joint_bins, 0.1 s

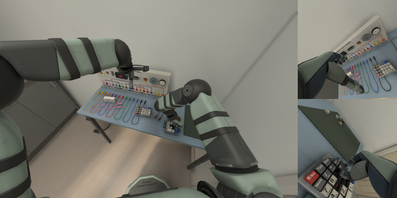R joints 108 1 24 88 64 -29 96, 450 -254 37, 0 1 -100, -41 -91 -1, 6, tips 12 26 105, 13 51 106, 6 37 56, -8 35 50. L joints 147 -1 43 85 44 -24 -3, 571 27 360, 0 0 -100, -100 0 0, 81, tips 13 10 103, 18 -89 104, 3 -89 105, -11 -90 102. Torso joints 771. Base. Camera 134 -11 684, 67 -9 -73, -13 -99 0

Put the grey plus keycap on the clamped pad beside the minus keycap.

128 128 128 128 128 128 128 20 128 127 128 128 129 128 128 128 128 128 128 128 128 128 128 128 128 128 128 255 128 128 128 128 128 128 128 128 128 128 128 128 128 128 128 128
